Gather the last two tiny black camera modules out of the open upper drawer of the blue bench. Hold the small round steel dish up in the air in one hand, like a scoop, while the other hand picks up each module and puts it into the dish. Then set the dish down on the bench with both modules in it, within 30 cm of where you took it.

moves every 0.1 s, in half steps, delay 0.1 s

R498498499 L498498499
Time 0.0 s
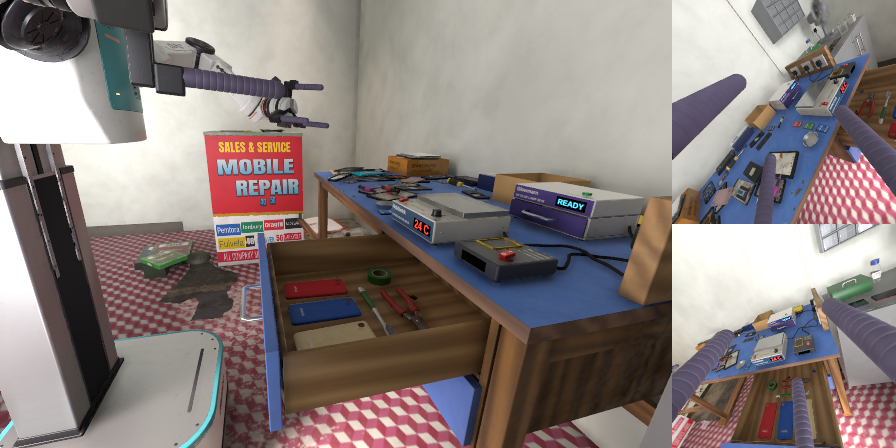C517 R489474334591507540540461417116e451391363 L489489488587507452454541421116e367437574

R501504503498500499500 L503502499494500504500
R504514506492500499496e511510510 L509508497488500511500
R512526508485500501500e515514518 L520518496479498519500
R519536512480500502492e518518523 L528528497471496526496
R523550520474498502500e521520526 L533534494464496535500
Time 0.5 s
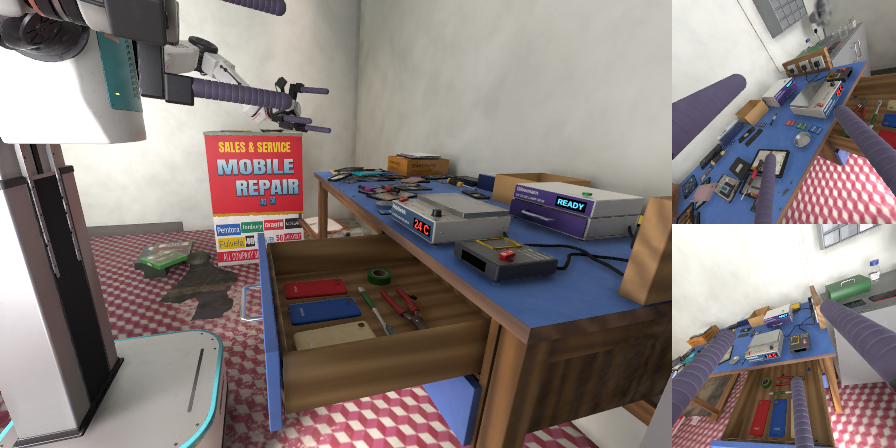C517 R492480336591512539540453421108e453393366 L493493487587512452450521416112e373436573

R526560523468498502496e526526536 L538538493458494539500
R526566525465498505500e536544558 L540538494458492539500
R525572527463496505496e545560575 L540538494458490539497
R520574530461494504500 L540538494458488539500e545520489
R516574530460494506496 L540538494460488540500e535540496
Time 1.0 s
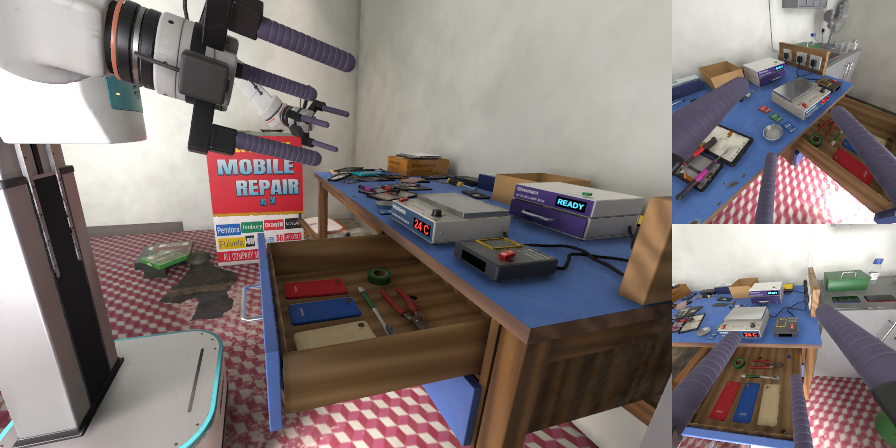C517 R500499344589528536545431443100e462406379 L505504485584524451459469414109e386438570

R509574530460494506500 L537538495460486540500e530548499
R505574531462492507496 L537538497460484540497e533544494
R499574529462490507500 L539538496460482540500e537534491
R495574530462488507495e501550561 L540538492462482540500e542526482
R492576531464488507500e496524532 L540538492462480538500
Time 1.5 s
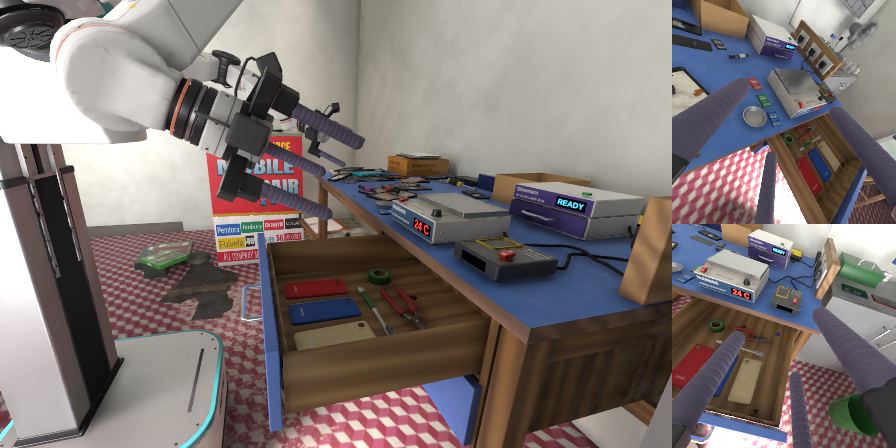C517 R501520353584545531553419476087e466423400 L516515484579537452492428431106e395449568

R488576530464486507497e496506513 L538540491462478538496
R483570528466486508500e497498503 L540542492464478539500
R481566527470486509500e499494496 L543548491465476537500
R482558524472486508500e501494492 L546556487468478534500e560520463
R483548520477488507500e499504502 L547566484474480529500e562536459
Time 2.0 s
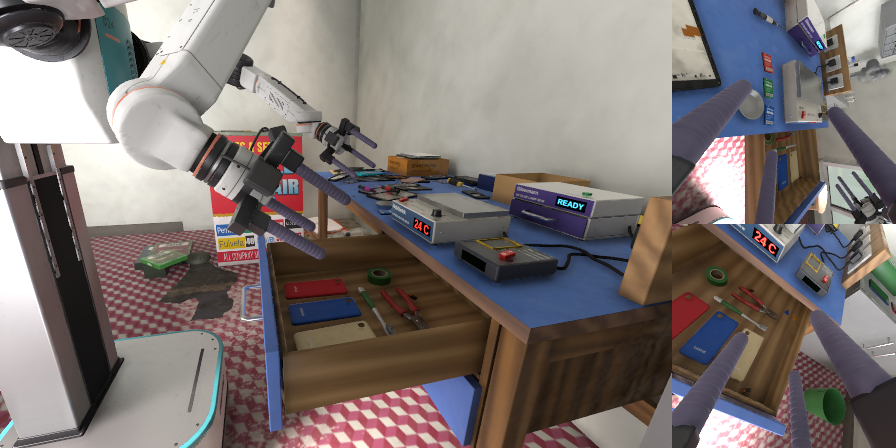C517 R498539361577559525559420508084e467423400 L529529481574549453533414462102e410451559

R484536516484490505496e500510515 L541562484483484522500e551542464
R486526512488492505500e500508506 L526548485493492510500e534540473
R489514507e501500498 L513528492
R495504503497498501500e500498500 L503510497
hold
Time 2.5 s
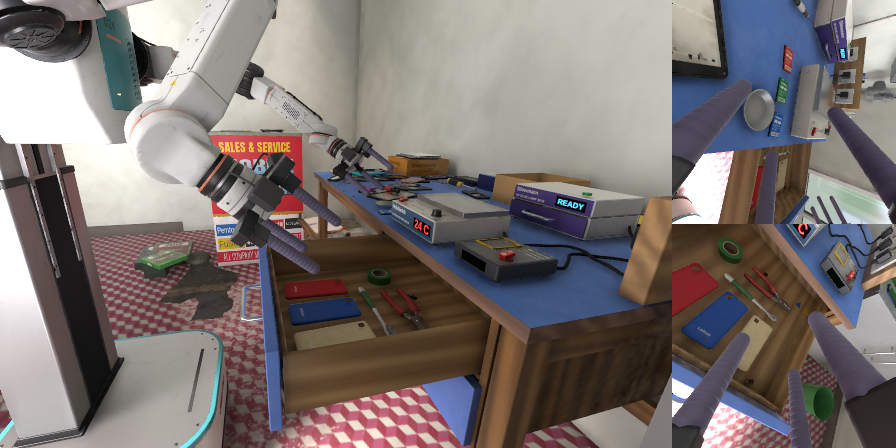C517 R495546364573564523561423520080e467424401 L536540478572552454544415472102e417459554

hold
hold
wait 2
R497496497 L496496499
hold
hold
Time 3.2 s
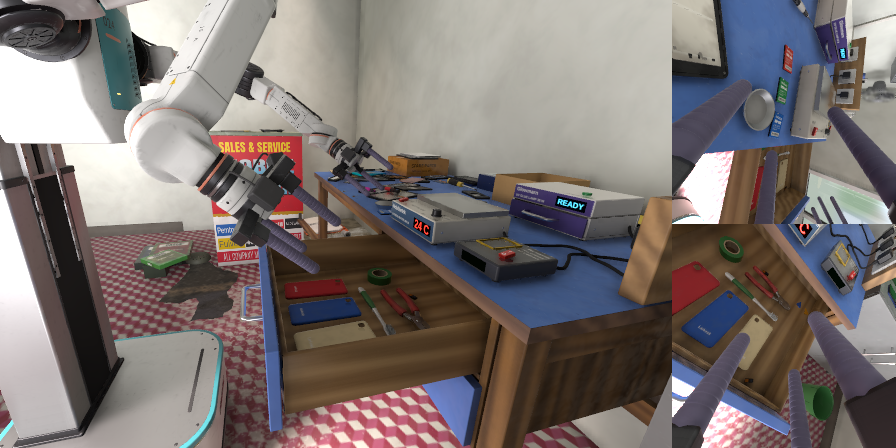C517 R495545363573564523561423520080e467424401 L536540478572552454544415471102e417459554

hold
L509508492500500500494
L522520484500500500488
L530530478
L533536477e529546467
L526530483
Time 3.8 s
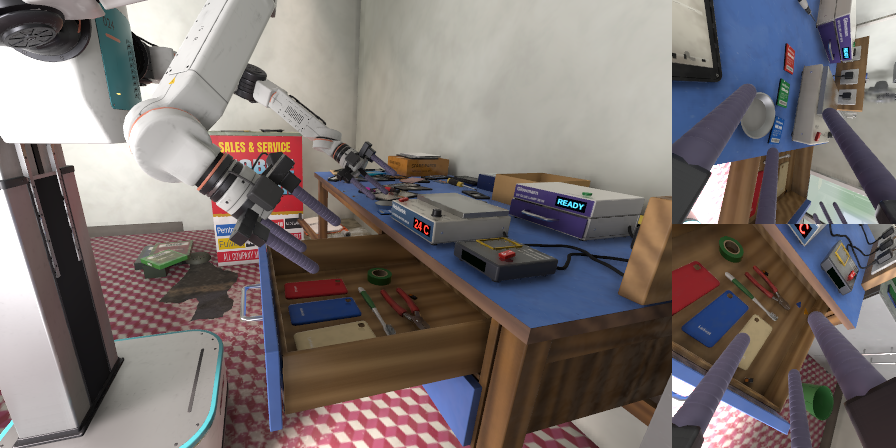C517 R495545363573564523561423520080e467424401 L541545475572552454544415471090e423465548

L516522490
L506508494
hold
hold
hold
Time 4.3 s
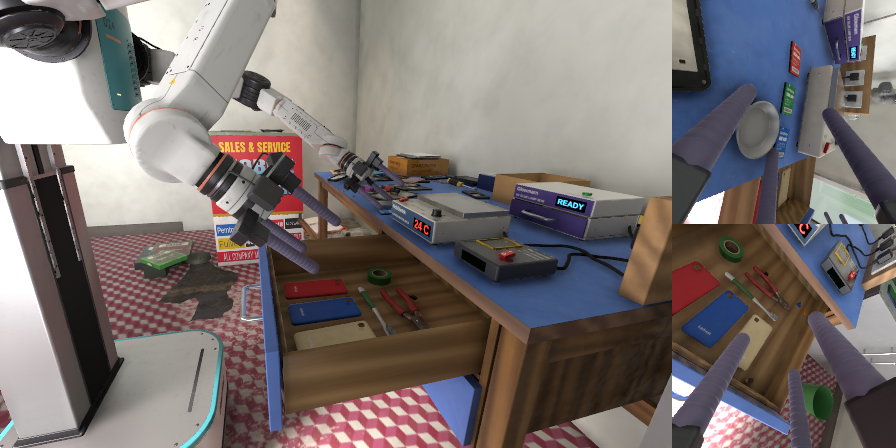C517 R495545363573564523561423520080e467424401 L544550473572552454544415471090e424468546

L498498499500500500486
hold
hold
hold
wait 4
R497504495498496508497 L496480499
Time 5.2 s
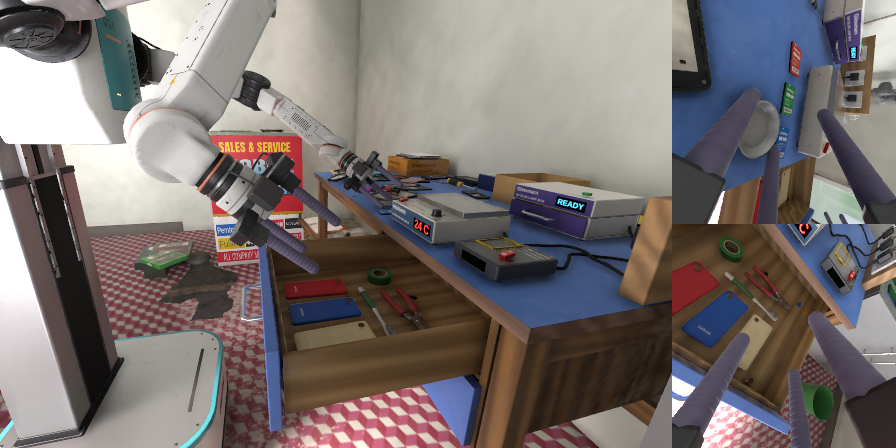C517 R495545363573564523561423520080e467424401 L544550473572552454544415472078e424468546

R497512491494490517489 L493458496
R496520486489482528500 L488432492
R494528479484476537481e491480501 L479418487
R493532475480472542500e492486504 L460416473500498500500
R493538470475472545491e494506519 L438430457
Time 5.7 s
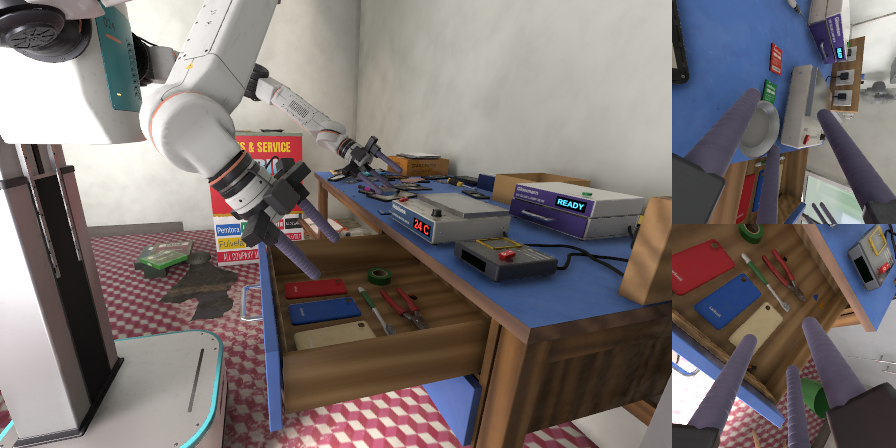C517 R495551360552581526573442537061e465420401 L541534471572552454544415472078e421456550

R491544468471470543500e500512515 L419456445500498500500
R494550467469470543492e508512496 L411480438
R495566465468470540500e516538503 L406498434500498500500e482538515
R496582467468472534500e523562507 L409504435500496500500e491536508
R497592478476482524500e527576502 L416508441498496499500e495534503
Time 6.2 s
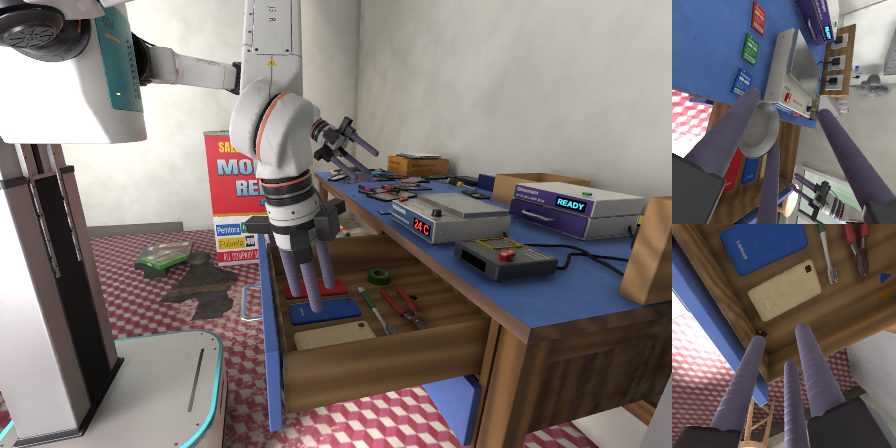C517 R493566351510599510572486568044e468428402 L518527455573552456545415473078e415462556

R497592489488492511500 L426506449e498530499
R495574496494496504500 L443504461500498500500e498534499
R496548501 L464502474e499534497
R497522501 L481500488e499524497
hold
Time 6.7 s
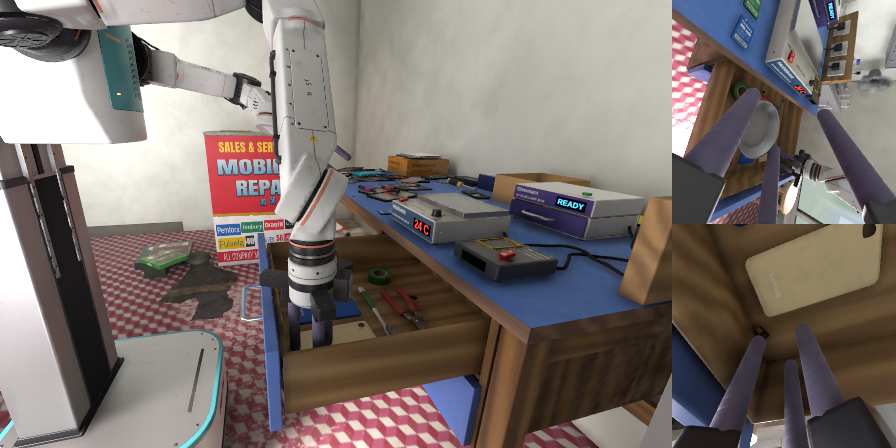C517 R493586348501600501568498573044e472442401 L503528444574552458545415474078e414470556

hold
hold
R493502496501504498490
R487506494501506498480
R486512491500506500500
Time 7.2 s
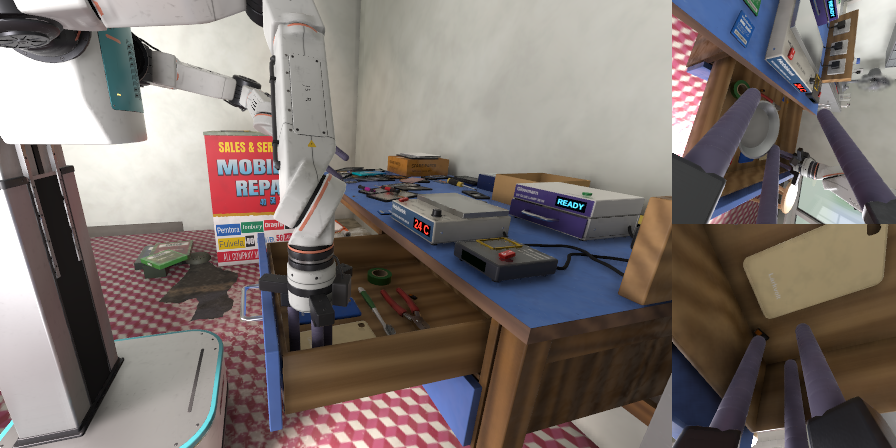C517 R492587348502600501569498572044e473443400 L503528444574552458545415474078e414470556

R486514491500506500500
R491514495500504500500
R496514499
R498514499
R498512499
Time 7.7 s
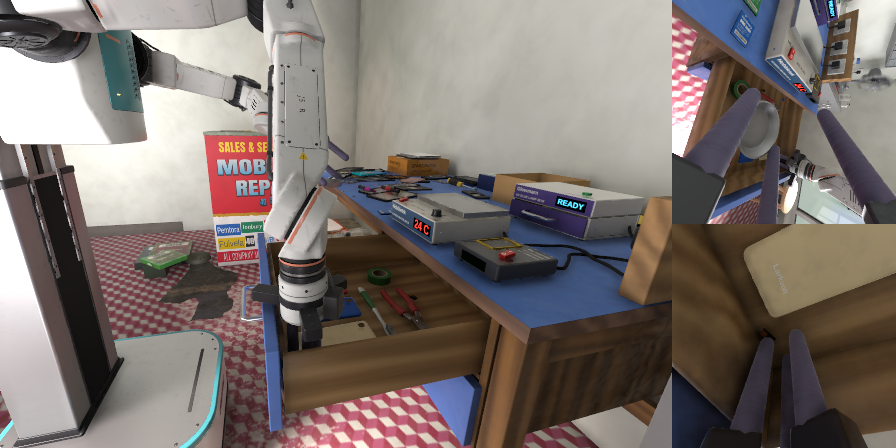C517 R490591346502600501572498570024e474446398 L503528444574552458545415474078e414470556

R498506499
hold
hold
R509502497
R519502493
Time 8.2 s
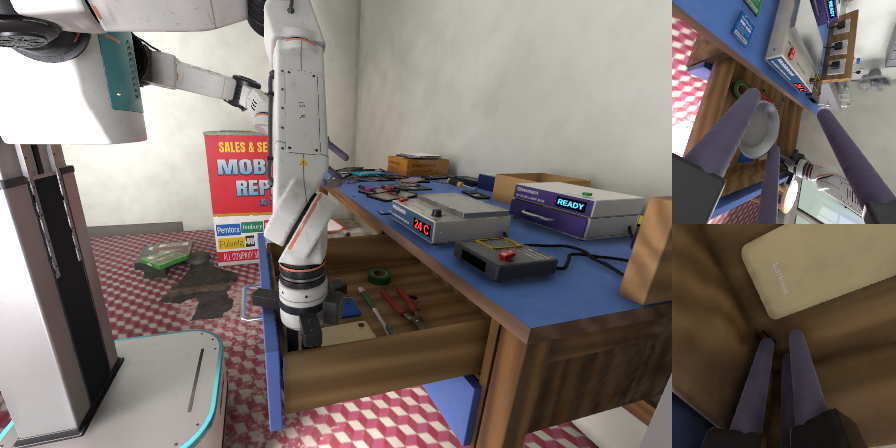C517 R491592346501600501572498570024e474447398 L503528444574552458545415474078e414470556

R525502493
R526502491
R526502491
R523500493
R516488497
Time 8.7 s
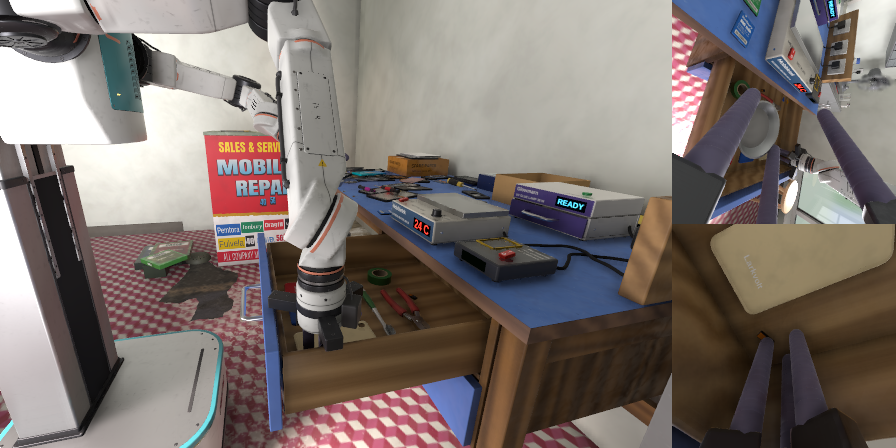C517 R498592344501600501572498570024e475449397 L503528444574552458545415474078e414470556

R503476499501500498512
R489472507
R476480515500500500519
R474488517
R479494512
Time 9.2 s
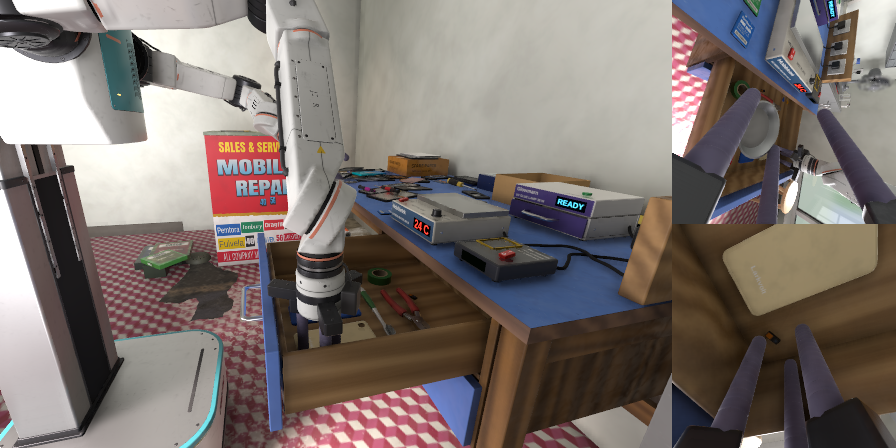C517 R495587347502600501572498570042e473444400 L503528444574552458545415474078e414470556

R489498507
R497498503 L498500499
hold
R498498499
R498500499500500500492
R500508500
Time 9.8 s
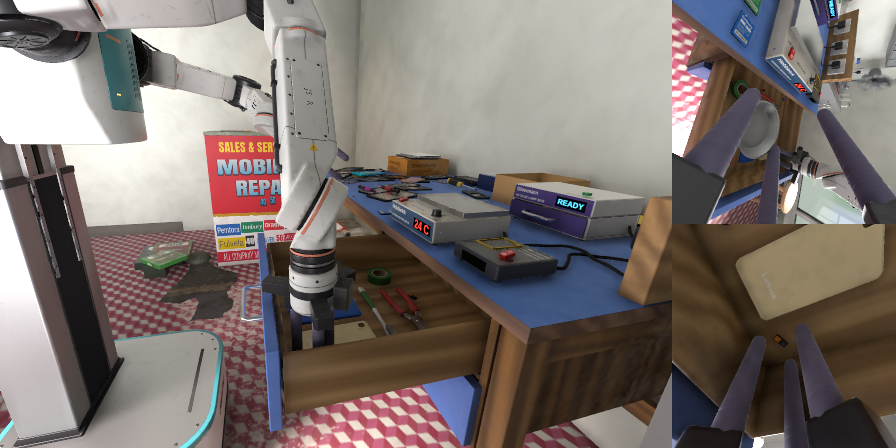C517 R494587348501600501572498570042e473444401 L503528444574552458545415474078e414470556

R502516501500498500489
R501522498500496500500
R499520497
R500516500
R499512502
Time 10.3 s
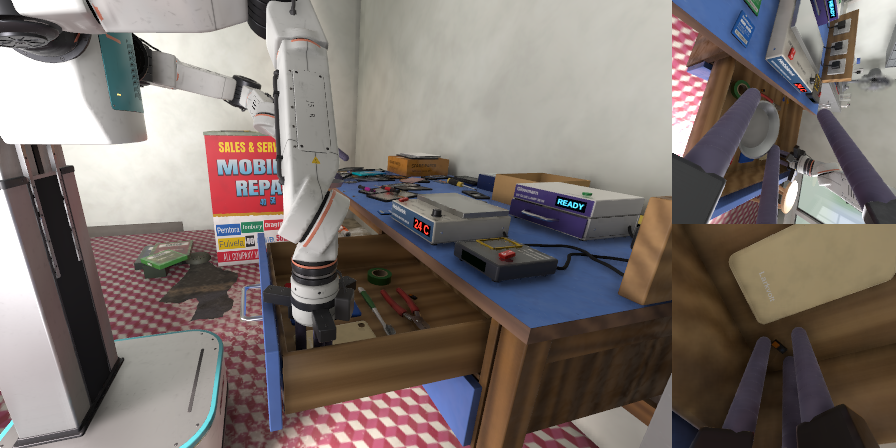C517 R494592348501600501570498571031e474448400 L503529444574552458545415474078e414470556

R497508501
hold
hold
R497504501501500498497
hold
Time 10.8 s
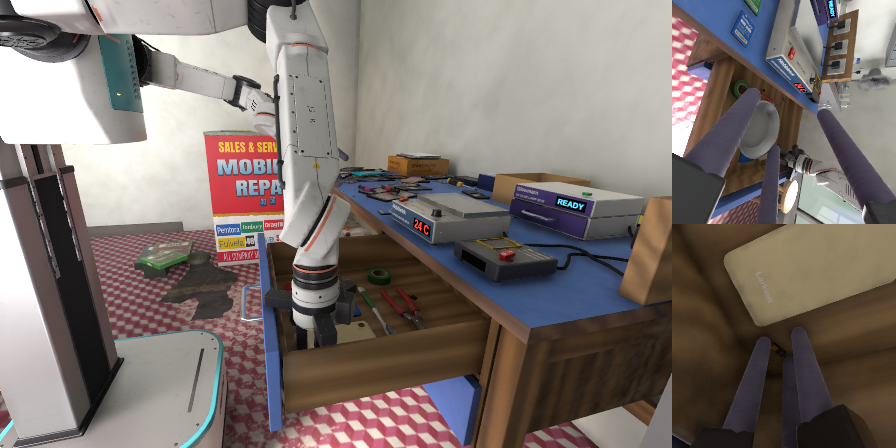C517 R495593348502600501570498571031e474449400 L503529444574552458545415474078e414470556

R498504499500500500493
R500504500
hold
hold
R500498500
R500492500
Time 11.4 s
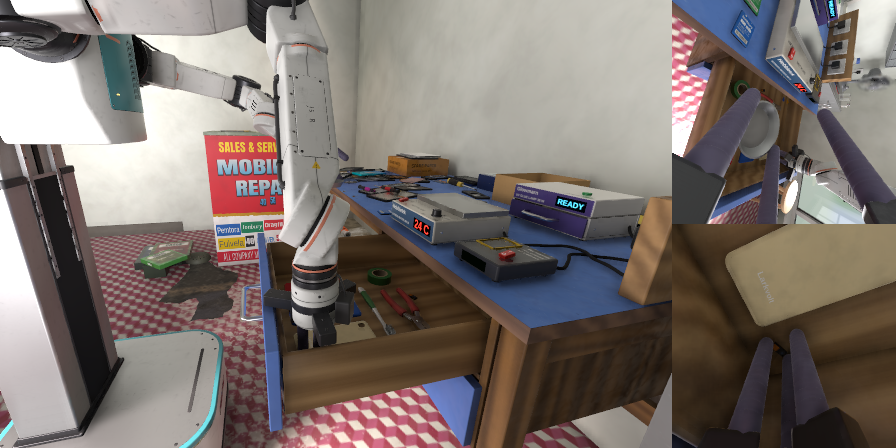C517 R494593348501600501570499571025e474449400 L503529444574552458545415474078e414470556

R498476499
R498456499
R498430499
R497408503e479428512
R498392518505496497500e470412516
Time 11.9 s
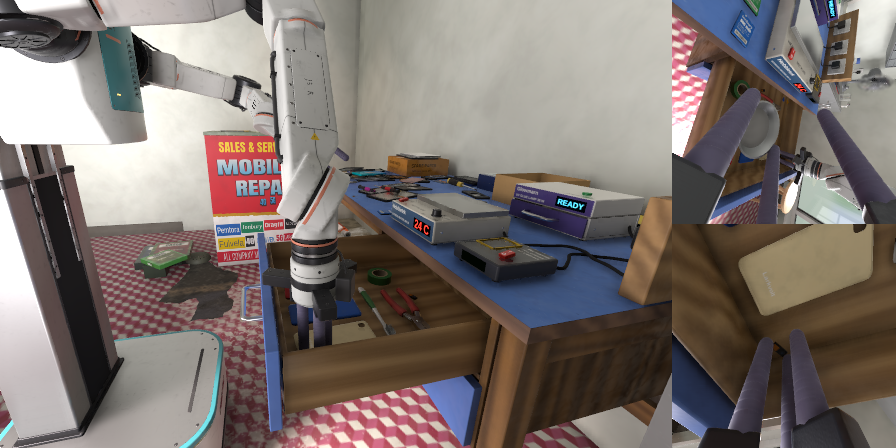C517 R494578348502600501570498571025e470436402 L503528444574552458545415474078e414470556

R499388537509492492500e457406522
R499396563512488489500e449406521
R498408584518484485500e445408516
R499420601523482482500
R499430609526480483500
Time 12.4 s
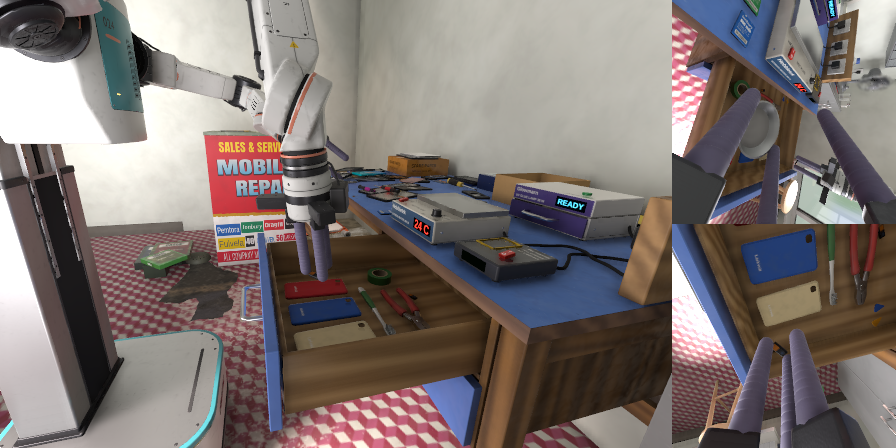C517 R495552367513598515560480577025e456410407 L503528444574552458545415474078e414470556

R500434611526480483500
R499438613527480481500e457434476
R497440613527478481500e467422426
R498438611528478484500e471430413
R497434613530478484500e473452441
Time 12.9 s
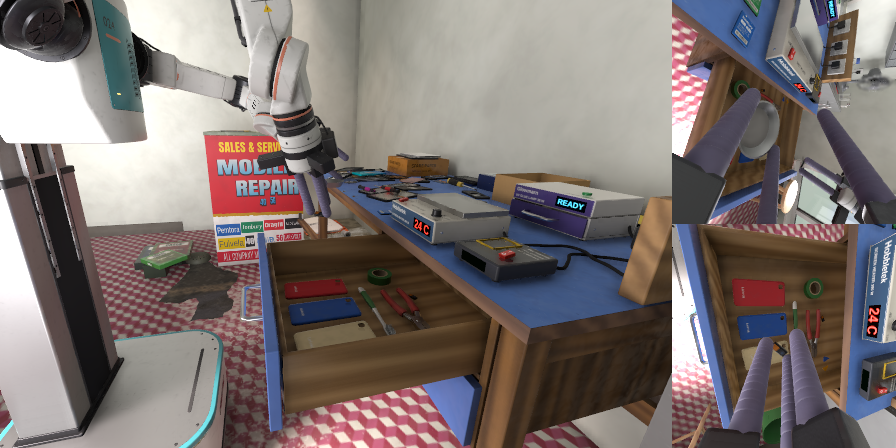C517 R494535397524588541539453579025e443391397 L503528444574552458545415474078e414470556

R496432616530478484500e475468467
R495434620532480485500
R495438620531480487500
R502456618529482488500
R507482616524484491500
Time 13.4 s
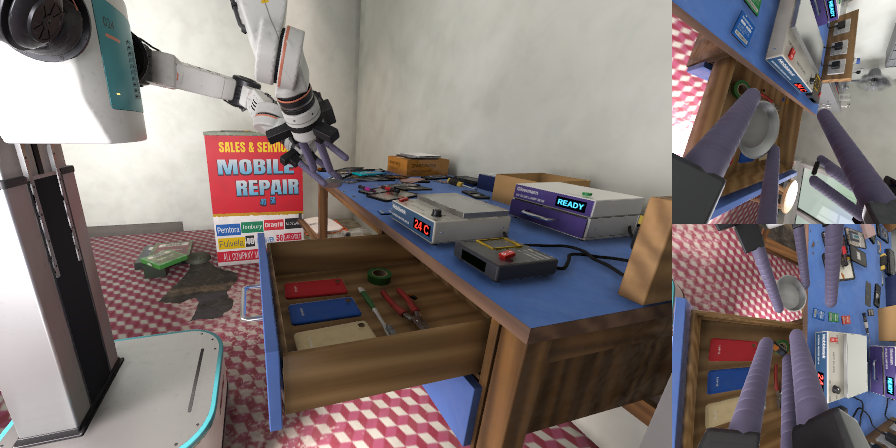C517 R494519429524571566517430569025e438384392 L503528444574552458545415474078e414470556

R513512597514490494500
R515534572
R513540552
R511536539
R509528532
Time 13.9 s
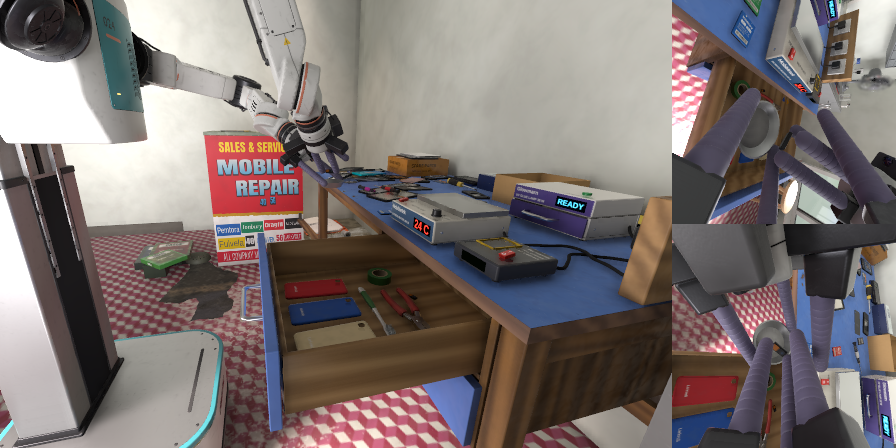C517 R498527448523566571513425565025e445393399 L503529444574552458545415474078e414470556

R506524527e525528508
R503516516e521518494
Re512510495
R498498499
hold
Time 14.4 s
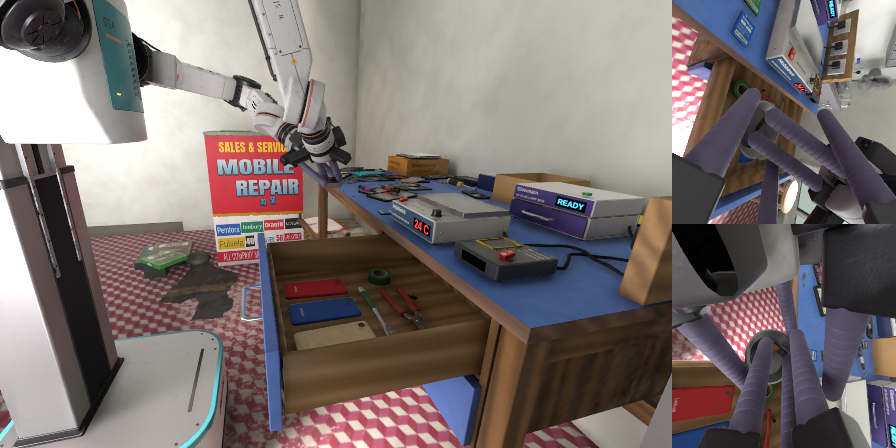C517 R499530452523566572513425565025e448397400 L503528444574552458545415474078e414470556

hold
hold
R501498498502500501503
hold
R496494492
R492482480
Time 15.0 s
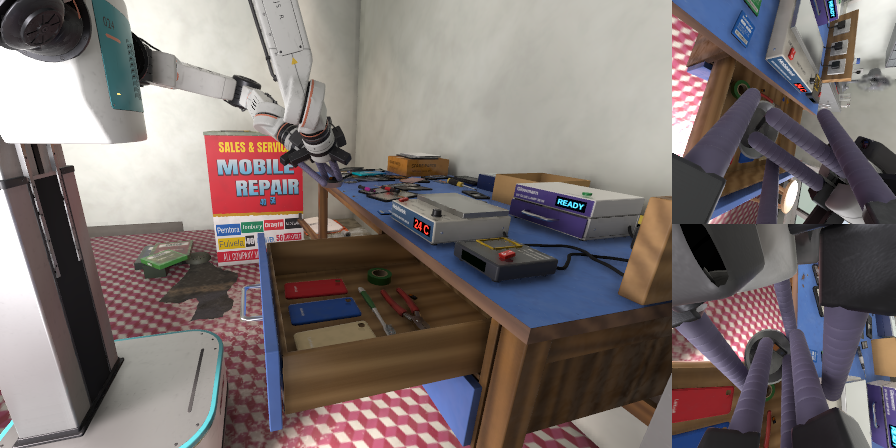C517 R499530452523565572513425564028e449396399 L503529444574552458545415474078e414470556

R488468467
R485456455
R485454441500502500500
R493460424500510500500
R511482413502520501504
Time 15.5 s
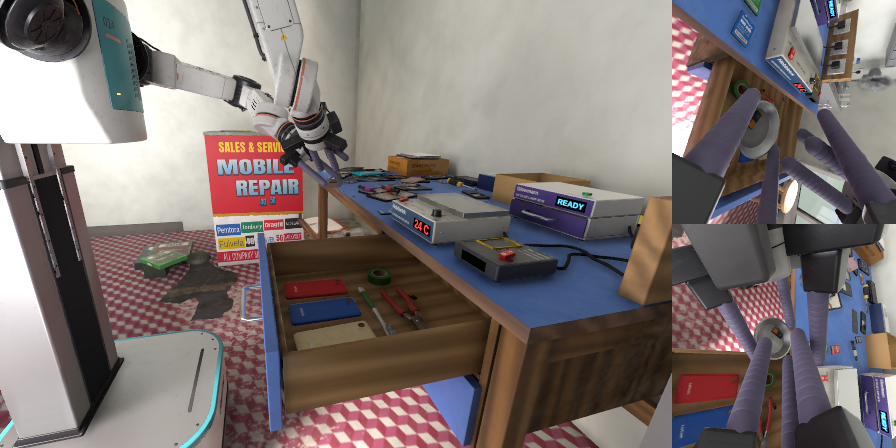C517 R496521439524565572514425564028e442387389 L503528444574552458545415474078e414470556

R540526416506532502500
R561564423506542500500e565556494
R571580428506546500500e572572511
R570580432505548497505e570578510
R568578432505548497500e565580508
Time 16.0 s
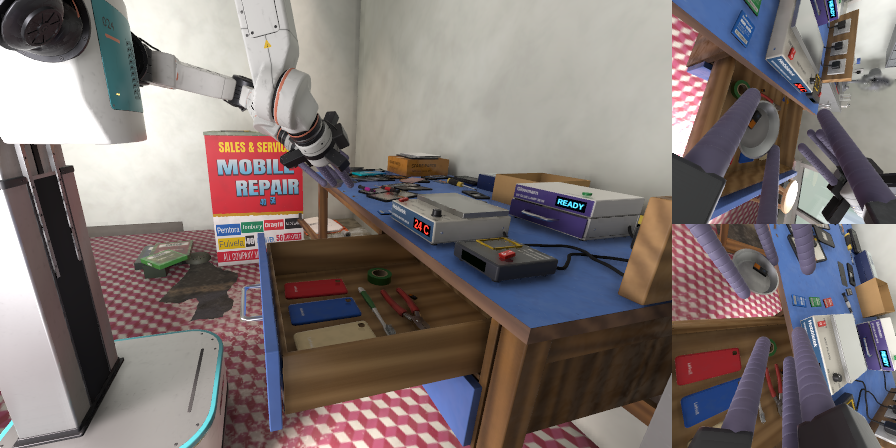C517 R510533418547562563535422551036e457400385 L503529444574552458545415474078e414470556

R567580429505548497500e560588511
R566584431506546496500e557594512
R560590437504542495505
R551598447503536497500
R541604465503528499500
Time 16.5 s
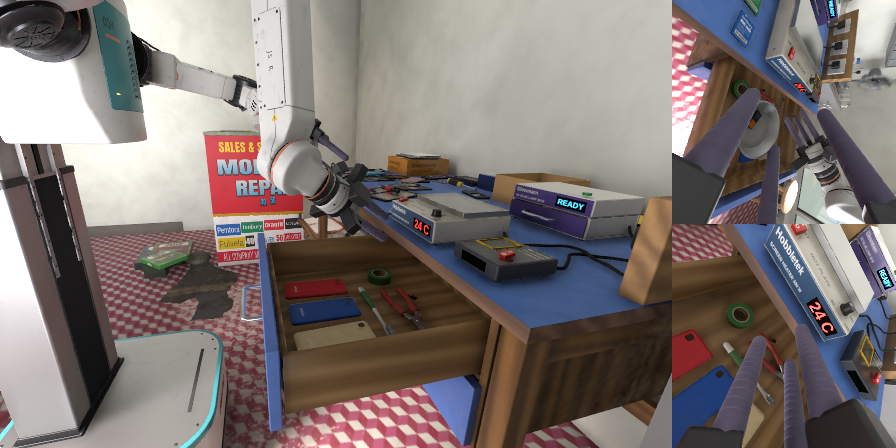C517 R528556400570558541550419530042e472425385 L503528444574552458545415474078e414470556

R532604485501516498500e532614512
R535592503
R551568517
R561544520
R551524517
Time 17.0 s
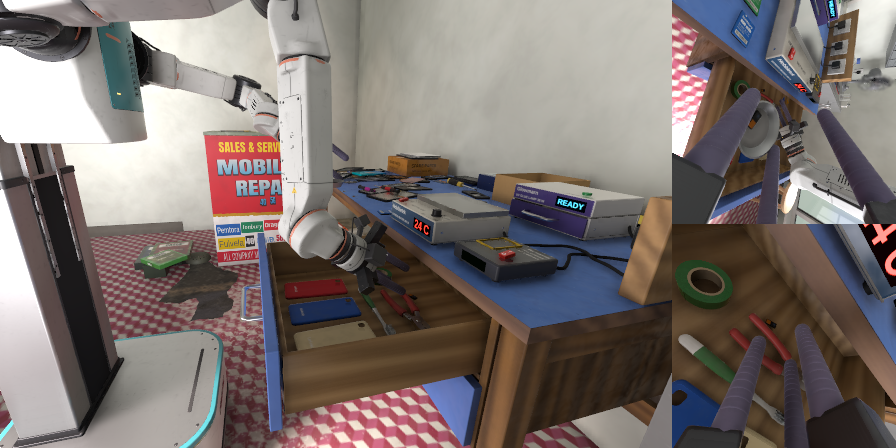C517 R540580398574557535552418524042e478448385 L503529444574552458545415474078e414470556

R532512512
R513504506
hold
hold
hold
hold
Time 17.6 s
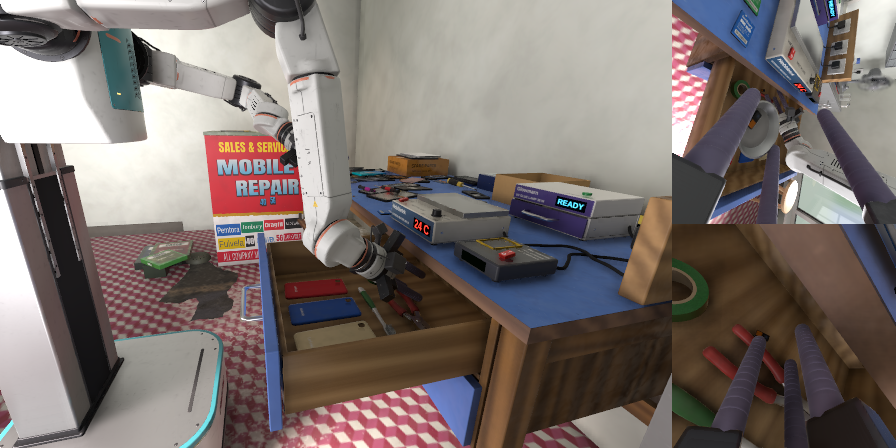C517 R547583400574557535552418524042e478451385 L503528444574552458545415474078e414470556

hold
R497498501
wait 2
R509500505500498500491
R518504510500498500481
R522510511500498500500
R518514508
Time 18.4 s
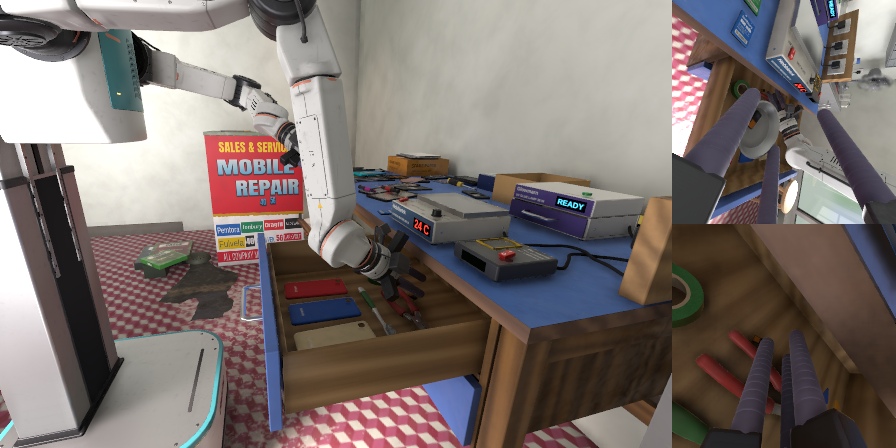C517 R550585402574557535552418525023e478453385 L503528444574552458545415474078e414470556

R511514504e500526506
R502514501
R497512501
R497510501
R498506499
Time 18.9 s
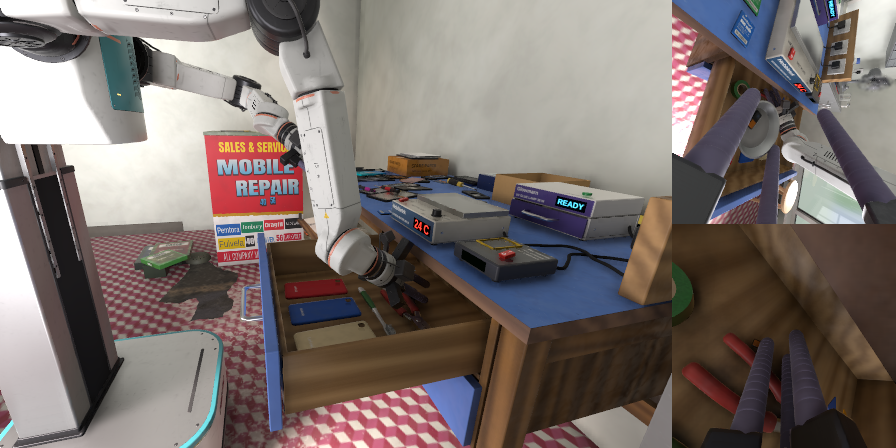C517 R552589403574557536552418525023e478457386 L503528444574552458545415474078e414470556

hold
hold
R495502509
R494502517
R493500523
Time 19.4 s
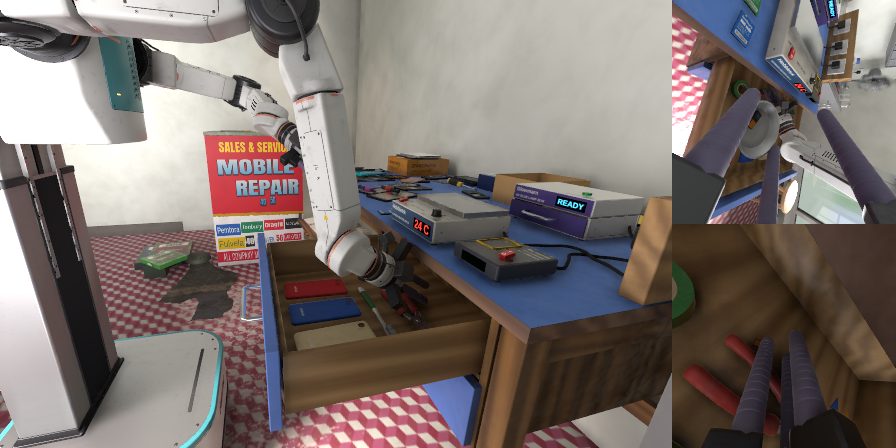C517 R551589405574557536551418525023e478458387 L503528444574552458545415474078e414470556

R493500523
R493502521
R493502521
R493502521
R492498518
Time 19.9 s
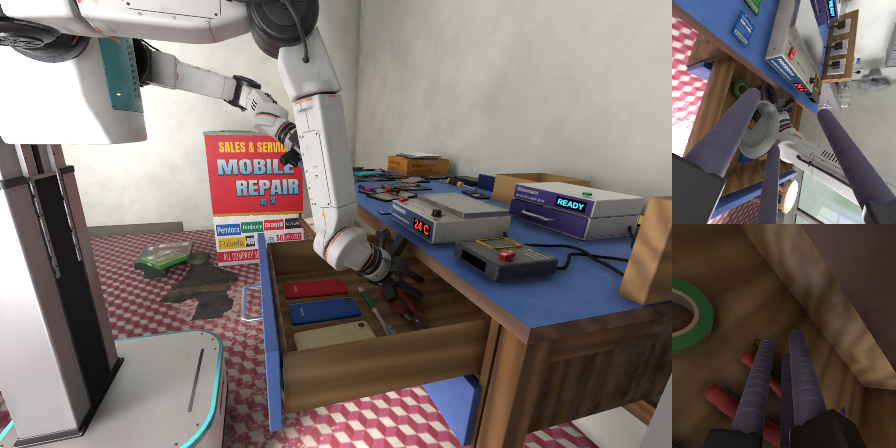C517 R550589410574557536551418525023e477457390 L503528444574552458545415474078e414470556

R494488511
R494476504500498500512
R481472500500490500500
R467478498500484500519
R465490497500484500500
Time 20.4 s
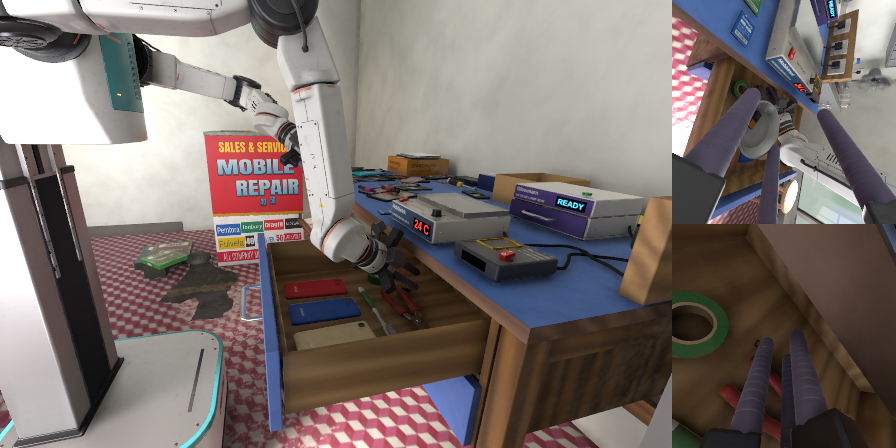C517 R546584412571558540550418529042e477452389 L503528444574552458545415474078e414470556

R475496498500486500500
R485498500e501504498
Re499504502
R497498501
hold
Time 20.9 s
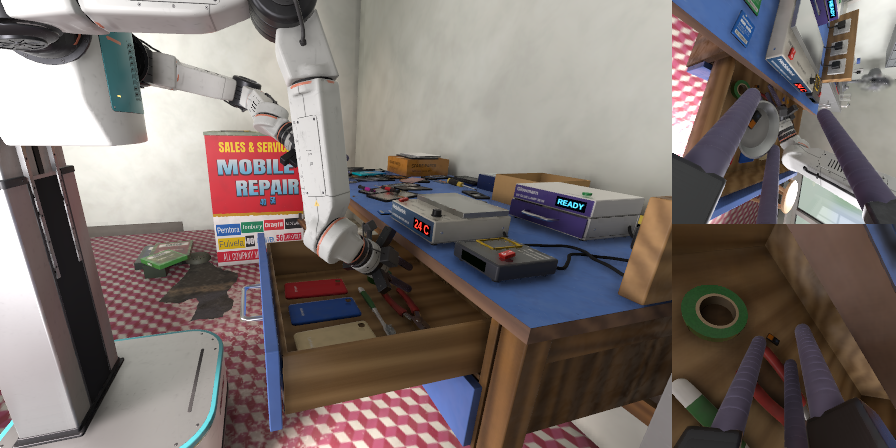C517 R543584412569558544548418532042e477451389 L503529444574552458545415474078e414470556

R499498502502500501493
R510502509500502500500
R520506517501504498489
R521510519501504498500
R514516515500504500500
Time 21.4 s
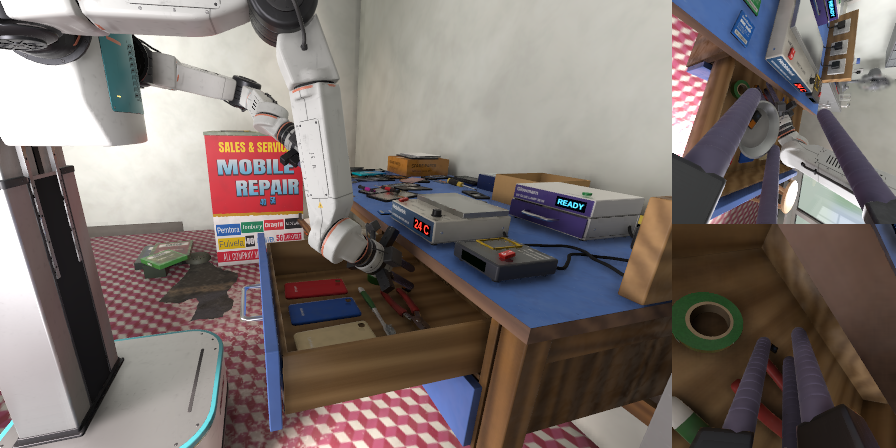C517 R546586415570557543548418530031e477454390 L503528444574552458545415474078e414470556

R508514509
R501512503
R498514499
R499512497
R499506497
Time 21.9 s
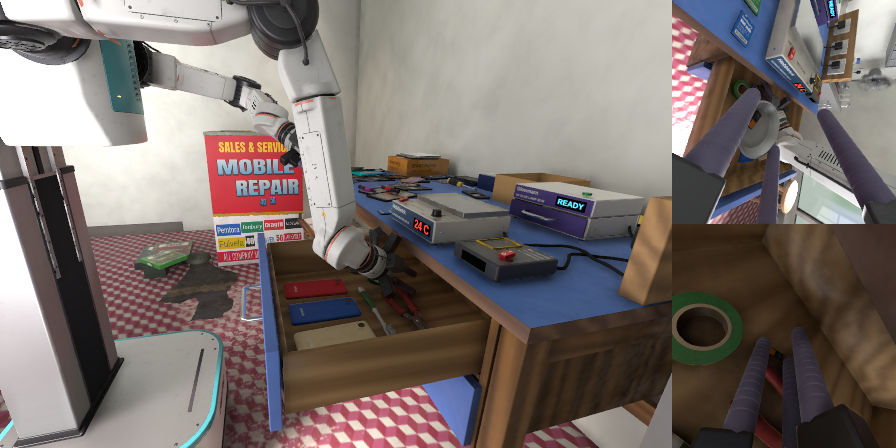C517 R547590416570557543549418529031e477458390 L503528444574552458545415474078e414470556

hold
hold
R498506499499500502497
hold
R498506499500500500494
hold
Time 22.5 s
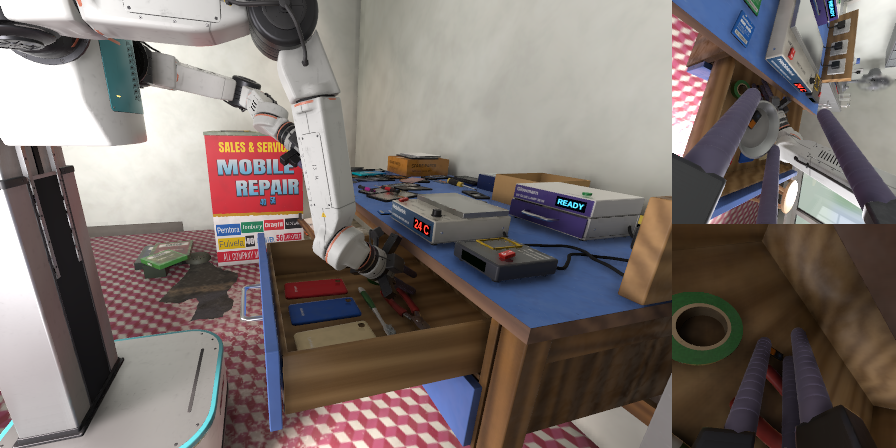C517 R547590416570557542549418530026e477459390 L503528444574552458545415474078e414470556

hold
R498504499
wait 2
R498498499
R496492499
R490482497e498484508
R482470492
